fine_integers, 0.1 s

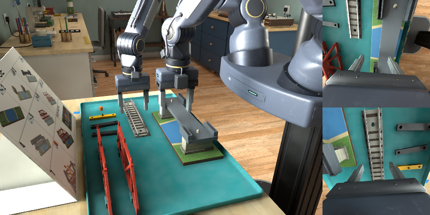R 504 -152 42, -1 0 -100, 100 0 -1, 76. L 414 29 109, 0 1 -100, -100 1 0, 70. Base. Camera 667 700 444, -27 -87 -42, -96 29 1
50400,-15171,4173,-22150,-22194,75,7594,41356,2933,10900,-22042,22275,22,7028,0,0,0

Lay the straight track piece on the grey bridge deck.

50366,-15178,2245,-22257,-22188,-51,3594,45677,5984,12137,-22049,22267,25,3028,-7,-6,0
